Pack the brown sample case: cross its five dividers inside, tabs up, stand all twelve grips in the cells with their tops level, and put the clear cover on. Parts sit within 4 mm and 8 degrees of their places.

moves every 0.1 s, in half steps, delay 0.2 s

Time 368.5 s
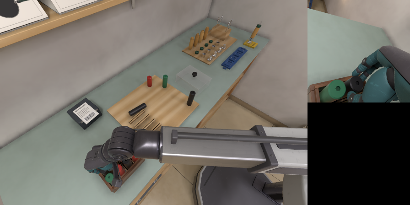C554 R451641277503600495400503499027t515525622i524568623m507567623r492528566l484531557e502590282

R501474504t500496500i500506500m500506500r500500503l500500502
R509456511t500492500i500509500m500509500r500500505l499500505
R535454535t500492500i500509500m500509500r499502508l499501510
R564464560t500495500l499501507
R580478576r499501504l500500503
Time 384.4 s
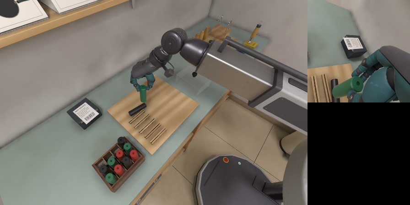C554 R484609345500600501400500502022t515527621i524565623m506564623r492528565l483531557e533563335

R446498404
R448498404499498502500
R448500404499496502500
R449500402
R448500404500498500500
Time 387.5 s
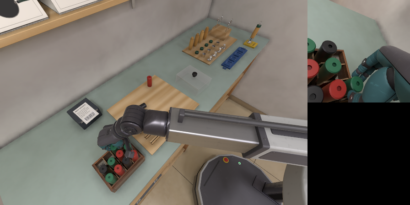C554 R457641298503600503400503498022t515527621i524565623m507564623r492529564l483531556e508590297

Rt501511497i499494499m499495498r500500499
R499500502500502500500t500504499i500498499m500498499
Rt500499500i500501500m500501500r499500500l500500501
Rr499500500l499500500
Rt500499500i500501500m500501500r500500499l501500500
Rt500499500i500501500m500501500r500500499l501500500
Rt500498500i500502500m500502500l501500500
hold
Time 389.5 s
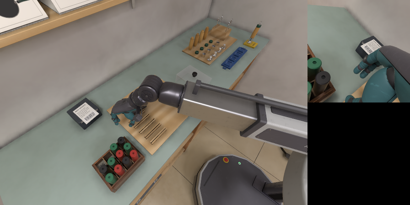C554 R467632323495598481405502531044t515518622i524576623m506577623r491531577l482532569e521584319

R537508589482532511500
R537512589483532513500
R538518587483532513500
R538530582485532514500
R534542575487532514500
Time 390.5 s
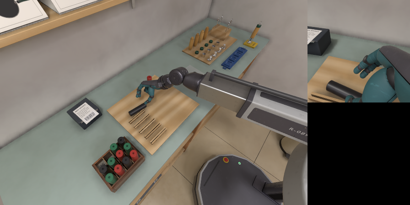C554 R484646363455582464438500578044t515518622i524576623m506577623r492531578l482532570e547606346

hold
hold
hold
R499514502t500503500i500498500m500497500
R501528504t500504500m500497499r500500499
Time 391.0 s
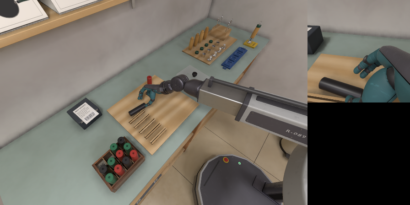C554 R484651363453581466441500581044t515518622i524576623m506577623r492531578l482532570e547609345

R500536506t500501500i500499500m500498500
R501536504t500501500i500499500m500499500
R499534502t500505499i499497499m500496499r500499498l501500499
R500526500t500500501i500499500m500499500r499500500l500501500
Rt500502500i500499500m500498500
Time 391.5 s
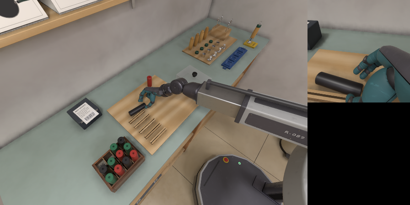C554 R484659364453581466441500581039t515520622i524575623m506575623r492531578l482532570e547616346

R501506503t500498501i500501501m500502501
Rm500501500l501500501
Rr501500500
R500500500t499501500i500497500m500498500
Rt499505500i500493500m500494500
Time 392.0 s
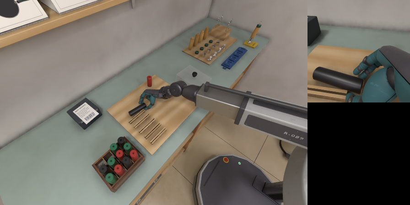C554 R484661364453581466441500581037t516522622i524574623m506574623r491532578l481533570e547618346

Ri500491500m500491500
Rt500505500i500492500m500495500
Rt500504500i500496500m500501500
Rt500504500
Rt500500499i500496499m500498499
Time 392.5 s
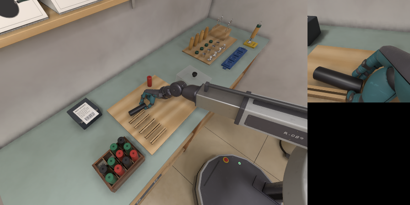C554 R484661364453581466441500581026t515527622i524567623m506569623r492532579l482532571e547617346

Rt501507498i499492499m500493499r500499498l500500499
Rt501514495i498487497m500489497r500499496l501499496
Rt502519494i498485497m500488497l502499496
Rm500489496r500499496l502499496
Rr500499496l502500496
Rt502517494i498488497m499490496r500499496l501499496
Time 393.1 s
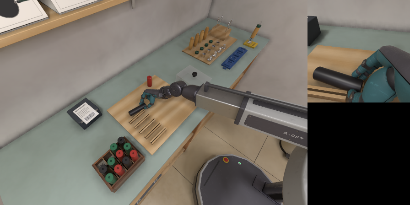C554 R484661364453581466441500581022t515529621i524565623m506568623r492531576l482531567e547617346

Rt502516495i498489498m499491497r500499496l501499496
R500502500498500499500t502515495m499492497r500499496l501499496
Rt501514495i498490498r500499496
Rm500493497r500499496l500500498
Rr499497499l500500498
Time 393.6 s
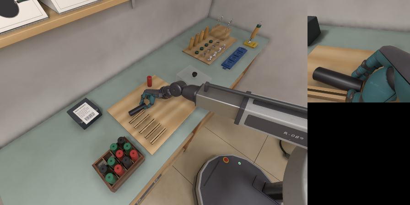C554 R484661364453581465441500581022t515529622i524565623m506567623r492529570l484530561e546617346

Ri499492499
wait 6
R502500501
hold
hold
R497476501
R496454505501500498500
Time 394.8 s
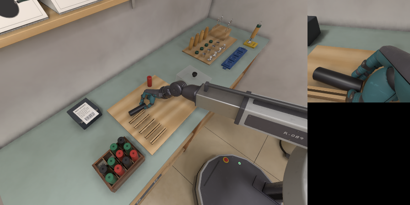C554 R484661364453581465441500581022t515529621i524565623m507568623r491526569l484530558e546617346

R494446504507496492500
R494454504514490484500
R496464501518488477500
R498474499522488474500
R499476496524486472500
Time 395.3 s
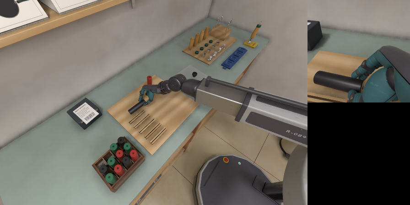C554 R483651365461587469438500578022t514528621i524564623m507567622r491526569l484530558e542605346

R500478494524484472500
R499478496524486474500
R496478499525486475500
R496480501525486475500
R494480498527486475500
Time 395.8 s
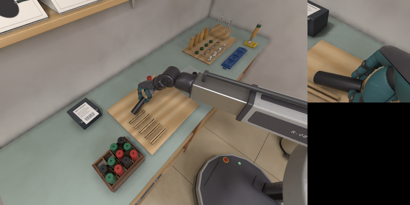C554 R484646364486598486429500570022t514528621i524564623m507567622r491526569l484530558e534595340

R494480498527486477500
R494480498527486477500
R494482498529486478500
R492482497528486480500
R492482497530484481500
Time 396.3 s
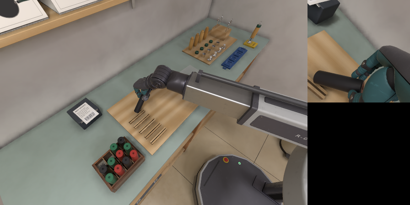C554 R483641364509599510420501561022t514528621i524564623m507567622r491526569l484530558e525590333

R492482499530484481500
R489486501530486481500
R487488502532486481500
R483494501531486483500
R483500501533486484500
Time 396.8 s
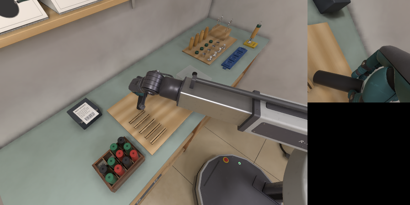C554 R481637364523590537413501550022t514528621i524564623m507567622r491526569l484530558e518590324

R482504502532486486500
R482508502532486486500
R485512501532486486500
R489516501532486488500
R496518501526488492500
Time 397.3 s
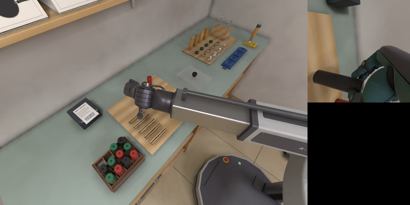C554 R477637365528571564408501539022t514528621i524564623m507567622r491526569l484530558e513597316

R499516502516492495500
R499510502
R499504502503500499500
hold
R502498501500500500500
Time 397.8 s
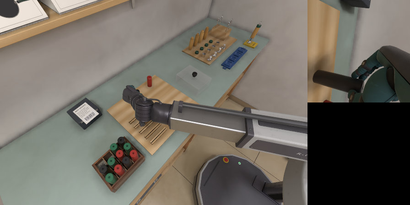C554 R476640366527558577405501532022t514528621i524564623m507567622r491526569l484530558e513604313

hold
R501500503
hold
R503502505
hold
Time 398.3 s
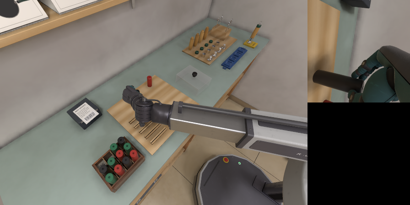C554 R476640366527558577405501532022t514528621i524564623m507567622r491526569l484530558e513604313

hold
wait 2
R501500503499500502500
R501500503497500503500
R501502503497500503500
R501502503497500503500
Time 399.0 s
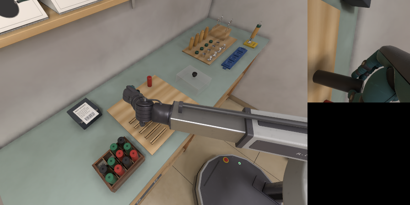C554 R476640366526558577405501532022t514528621i524564623m507567622r491526569l484530558e514605313

R501502503497500503500
R501504503496500505500
R499506502
R501510503
R502512501
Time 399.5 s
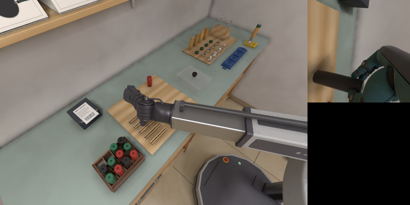C554 R476641366524562575405498532022t514528621i524564623m507567622r491526569l484530558e515605314

R502512501
R499510502499500502500
R499510502
R501510503
R501500503
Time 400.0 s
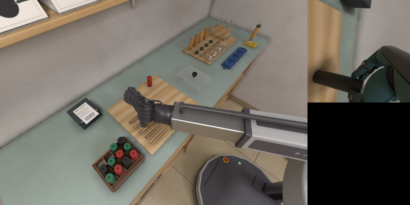C554 R476644366524562575405498532022t514528621i524564623m507567622r491526569l484530558e515607314

hold
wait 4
Rt502513496i499494499m500494498
Rt501506498i500497499m500497499
R500500500499502502500t500499500i500501500m500501500
hold
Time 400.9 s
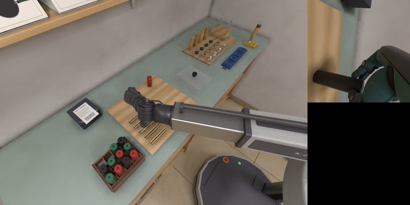C554 R476644366524562575405498532023t514528621i524564623m507567623r491526569l484530558e515607314

Ri500501500m500501500
Rt500499500i500501500m500501500
Rt500498500i500502500m500502500
Rt501494500i500508500m500505500r500501502l500500502
Rt501492500i500513500m500509500r500502504l499500505
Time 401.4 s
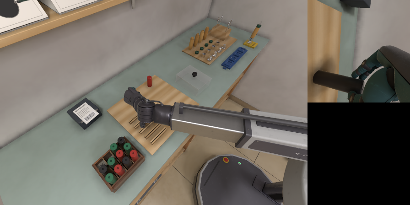C554 R476644366524562575406497533026t514526622i524566623m507569623r491526569l484530558e515608314

Rt501492500m500509500l498502507
Rm500506500r500503506l499502508
Rm500501500l500501505
Rr500503504l500501502
R499498502r500501501l500501502
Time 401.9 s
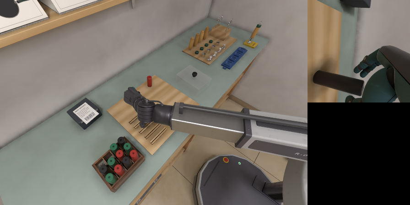C554 R476644366524562575406497533047t515517622i524579623m507579623r491529576l482531567e515608314

Rr500501501l500501504
hold
Rl500500502
Rl500500501
R501494503497498503500
R503486503490496505500
R504476506481492506500
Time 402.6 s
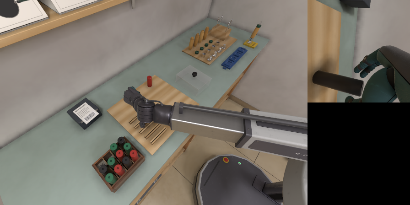C554 R476644366524562575406497533047t515516622i524579623m507578623r491531578l482532570e515607314

R506468508473488506500
R505464510466484507500
R505466510464484507500
R505472510464484507500
R505482510464484507500
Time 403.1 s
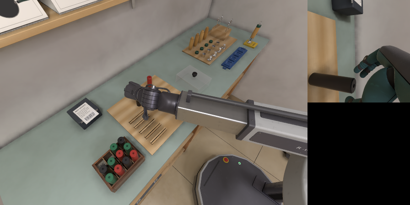C554 R476638366515576563403497526047t515516622i524579623m507578623r491531578l482532570e520597321

R505490510463484504500
R504494512463484504500
R504498512463484502500
R502498511463484502500
R503500510462484500500
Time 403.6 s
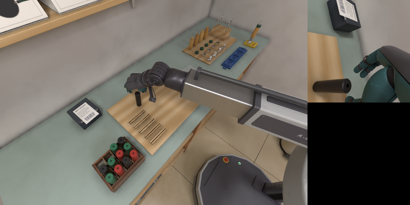C554 R477634367503593537401498512047t515516622i524579623m507578623r491531578l482532570e526587337

R502500511463486498500
R502500511467486497500
R502500507475490498500
R503502505484494499500
hold
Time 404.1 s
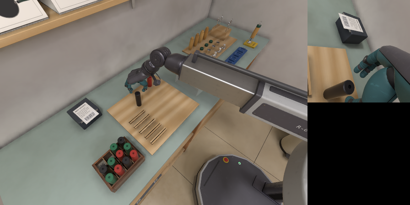C554 R477634368500600508400500498047t515516622i524579623m507578623r491531578l482532570e526584354

hold
hold
R503520503t500503500i500501499m500497500
R503540503498500499500t500506500i500498499m500493500
R503540503t500509500i500494500m500490500
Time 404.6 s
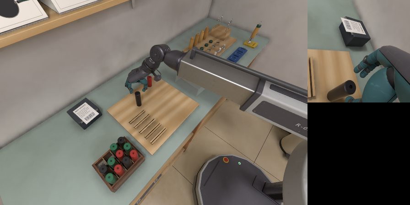C554 R477634368500600500400500496047t515516622i524579623m507578623r491531578l482532570e525586359

R501526503t500510500i500491500m500489500
R501512503t500510500i500489500m500495500
Rt500502500m500495500
Rt500497500m499500500
hold
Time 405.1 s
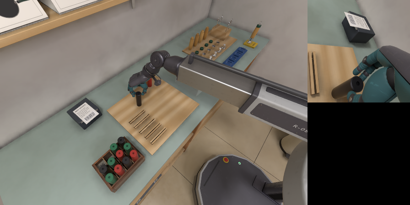C554 R478642368500600500400500496027t515527622i524570623m507567623r491531578l482532570e526591359

Rt501507498i499499500m500498499r500500499
Rt501513497i499497499m500494498r500499496l501500497
Rt500500501i500501500m500498500r500500499l500500501
Rt500501500i500499500m500497499
Rt500507498i499496499m500495498r500500498l501500500
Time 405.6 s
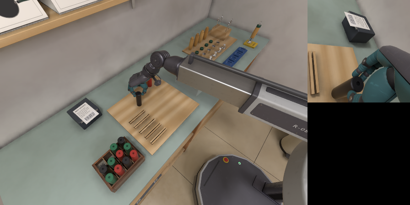C554 R478642368500600500400500496024t515528621i524567623m506567623r491531578l482532569e526591359

Rt501513496i499494499m500493497r500499496l501499496
Rt501510497i499496499m500495498l502499496
Rt501510497m500494498r500499496l502499496
Ri500496499r500499496l502500496
R501494503t500510497i500495499r500499496l501499496
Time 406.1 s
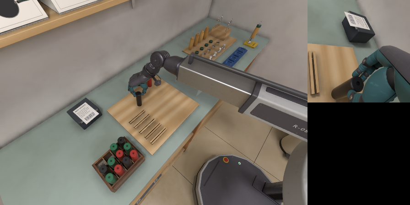C554 R478642368500600500400500496023t515528622i523566622m506566623r491530575l483531566e526591359

R501476503r500499496l501499496
R500452500t500511497r500499496l500500497
R497424495r500499496
R496404488t501512497m499493498r500499496l500501498
R492398474t501514496i499494499m499492497r500500496
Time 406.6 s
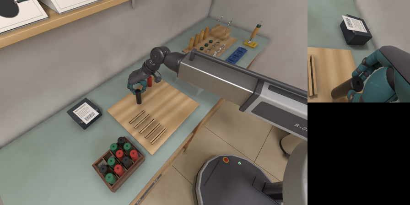C554 R478635368500600500400500496023t515528621i524566622m507566623r492529570l484530560e526587359

R487404458r500500496l500501498
R481418439i499493499
R475432424r500500497
R469450409499502502500
R467468404
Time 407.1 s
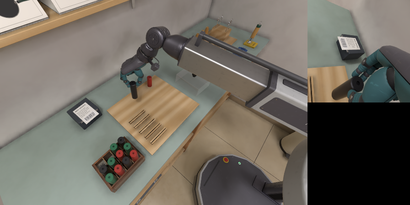C554 R473610355500600500400500496022t515528622i524565623m506565623r492528565l483531556e522564347

R466482400
R466492400
R467496398
R468498401
R466498400
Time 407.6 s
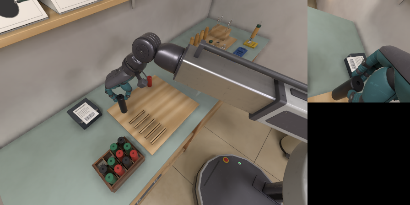C554 R465605331500600500400500497022t515528622i524565623m506565623r492528565l483531556e516560329

R466500400
R467500398500502500500
R467500398
R469504405
R474514421
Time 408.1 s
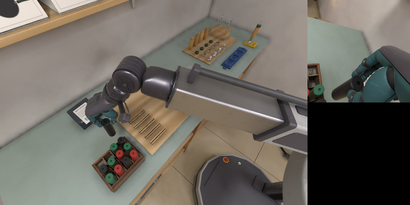C554 R456605304500600501400500498022t515528622i524565623m506565623r492528565l483531556e509560306

R484528452
R494536485
R501526503
hold
hold
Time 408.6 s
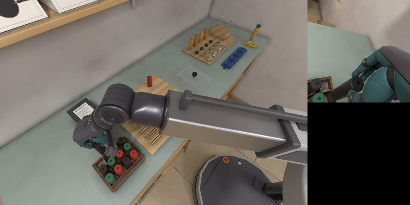C554 R451611291500600501400500498022t515528622i524565623m506565623r492528565l483531556e503564291

hold
R497512503496500499500
R496530505492500497500
R496544505492500497500
R499548504
R499546502
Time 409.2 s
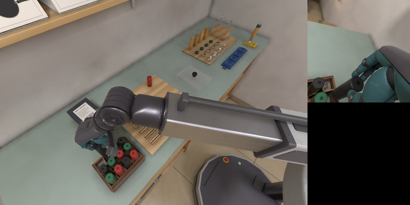C554 R451616291501600497400501498022t515528622i524565623m506565623r492528565l483531556e503570293

R501538503
R501534503
R501532503
R501534503
R501536503
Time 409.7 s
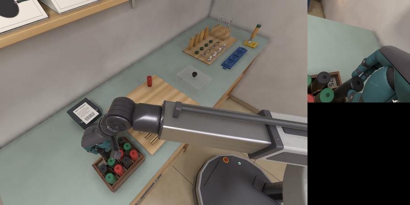C554 R451626291501600496400501498022t515528622i524565623m506565623r492528565l483531556e503578293

R499538502
R499540502
R501538503
R501530503
R501518503
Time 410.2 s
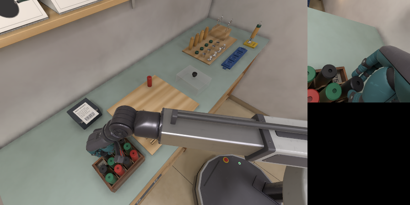C554 R451636291502600496400501498022t515528622i524565623m506565623r492528565l483531556e502586293

hold
hold
Rt500511497i499495499m500494499
R499500502500502500500t500504499i500498499m500498499r500500499
Rt500499500i500501500m500501500r500500499
Rr499500500
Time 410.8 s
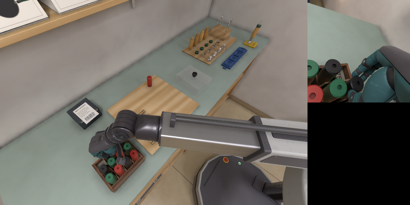C554 R451641291501600496400501498023t515528622i524566623m506566623r492528565l483531556e503590293

Rt500499500i500501500m500501500r499500500
Rt500499500i500501500m500501500r500500499
Rt500498500i500502500m500502500r501500500
hold
R501494503i500502500m500502500r500500501l500500502
R503474505t500496500i500505500m500505500r499501505l499501504
R506456515t500493500i500508500m500508500r499501506l499500506
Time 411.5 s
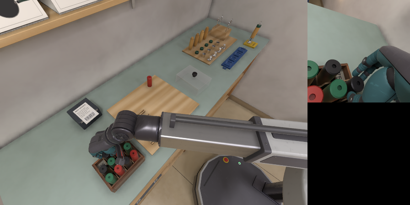C554 R451641291501600496400501499029t515525622i524569623m506569623r492528565l483531557e503590293

R517458548500502500500t500492500i500508500m500508500l500500507
R530470586r500502508l500500510
R537482608500502500500r500501503l500500506
R539490610500502500500r500501503l500500505
R539496610502504501500r500501502l500501502
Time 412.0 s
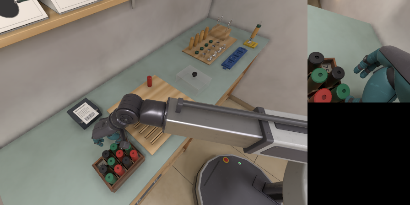C554 R456632306501600497400501500046t515517622i524578623m506578623r492530576l482531567e508583305

R539498610l500501502
R539498610l500501502
R540498613500502500500
R540500613502504501500
R539500610
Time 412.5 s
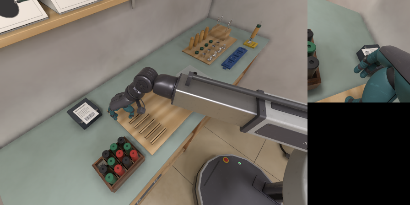C554 R465631331500600497400500501047t515516622i524578623m506578623r492531578l482532570e515582324

R539500610503502499500
R539500610503504499500
R541500611
R541500611
R539500610502502501500
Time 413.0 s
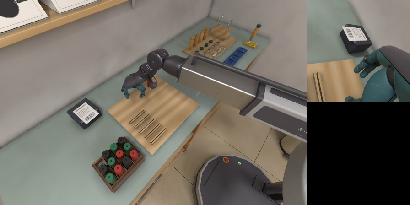C554 R476631360500600498400500504047t515516622i524578623m506578623r492531578l482532570e524582347

R539502610502504501500
R539506608
R539512608
R537522608502502501500
R534534598502504501500
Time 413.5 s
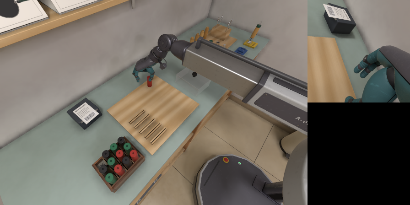C554 R486632388500600499400500506047t515516622i524578623m506578623r492531578l482532570e532583371

R526542568
R513540536
R506526515
R501510503
hold
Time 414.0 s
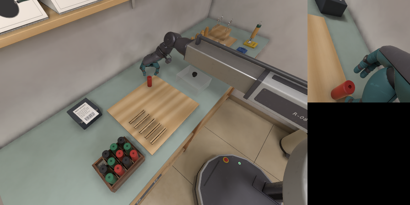C554 R493642406499600500400499508047t515516622i524578623m506578623r492531578l482532570e538591389

hold
hold
hold
R499520502t500503500i499496500m500496500
R497540501501500498500t500507500i499493500m500493500
R497540501t500510500i500490500m500490500
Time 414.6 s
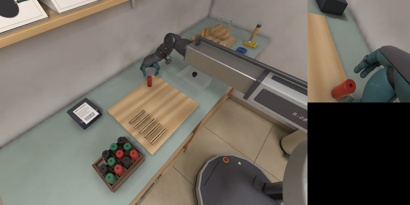C554 R493642406499600500400499508047t515516622i524578623m506578623r492531578l482532570e538591389

R500526500t500511500i500489500m500489500
R502512501t500509500i500495500m500495500
Rt500502500i500496500m500496500
Rm500498499
Rt501506498i499494499m500494498r500499497l501500499
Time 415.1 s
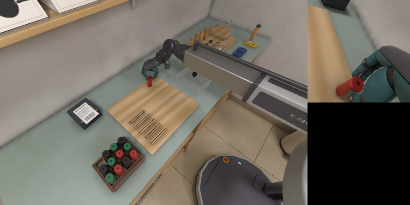C554 R492649406500600500400500508025t515527622i524567623m506567623r492531578l482532570e537598389

Rt502513496i499493498m500493497r500499496l501499496
Rt502515495i499493498m500493497l502499496
R499496502t502515495i499492498m500492497r500499496l502499496
R499476502t501515496m500492498r500499496l502500496
R500450500t501514496r500499496l501499496
